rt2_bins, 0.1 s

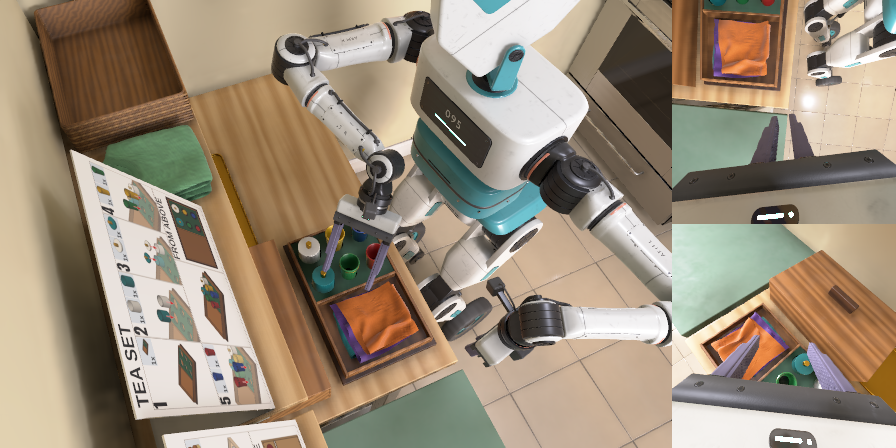R 456 89 167, 51 30 -81, 52 -85 1, 89. L 324 363 166, 2 -19 -98, -100 -6 -1, 20. Base. Camera 765 457 1230, -29 -40 -87, -83 55 3

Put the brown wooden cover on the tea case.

0 140 126 126 130 124 114 65 123 135 127 124 128 132 215 128 128 128
